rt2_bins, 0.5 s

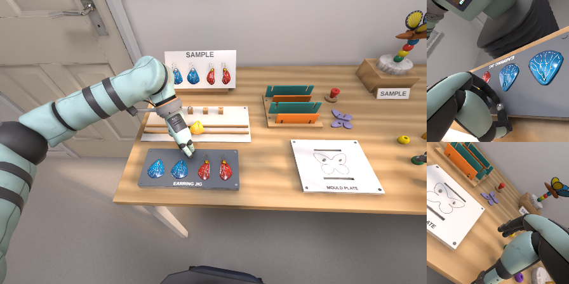R 418 -373 92, 0 0 -100, 100 0 0, 81, tips 13 -10 103, 18 89 104, 3 90 105. L 473 146 17, 0 0 -100, 70 72 0, 7, tips 14 -26 91, 15 -53 92, 5 -36 62. Base. Head 9 38. Camera 223 12 426, 58 12 -81, 14 -99 -4

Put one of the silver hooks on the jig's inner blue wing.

0 128 128 128 128 128 128 0 128 128 128 128 128 128 128 128 128 128 129 133 134 135 170 226 128 130 128 128 127 128 128 128 128 128 128 128 128 128
